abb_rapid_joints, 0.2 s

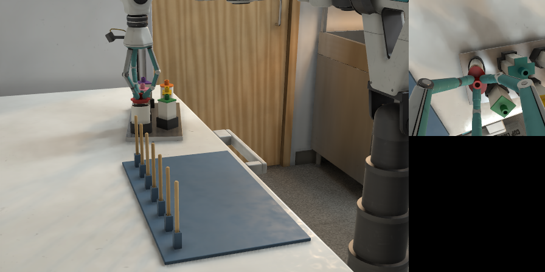R joints 81 70 -81 76 -94 89 -28, 534 -492 994, 0 -1 -100, -83 -56 0, 11, tips 0 -11 199, 11 6 199, -11 6 199. Torso joints 428. Base. Camera 903 1022 1425, -33 -88 -34, -94 35 0
MoveAbsJ [81.4,70.1,-81.5,76.2,-93.7,89.2,-27.9], vmax, fine, tool0;
g_MoveTo 11.1;
Set_thumb [0.0,-11.4,199.0];
Set_index [10.9,5.9,199.1];
Set_middle [-10.6,5.9,198.9];
Set_torso [428.3];
Set_base [0.0,0.0,0.0];

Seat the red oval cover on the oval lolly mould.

MoveAbsJ [80.3,69.7,-81.8,76.0,-94.1,87.9,-28.0], vmax, fine, tool0;
g_MoveTo 0.0;
Set_thumb [0.0,-6.9,197.7];
Set_index [2.8,1.2,196.1];
Set_middle [-3.4,2.1,196.6];
Set_base [0.0,0.1,0.0];
